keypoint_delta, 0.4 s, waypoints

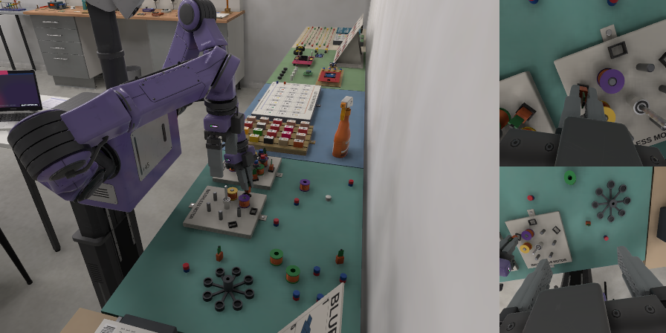R -63 423 710, 0 100 0, -26 0 -96, 94. L -15 669 961, 20 96 -20, -72 0 -70, 11. Base. Camera 732, 0 53 85, 100 1 0

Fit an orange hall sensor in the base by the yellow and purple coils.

R501500500 L498506501506500510490500494 B500500500
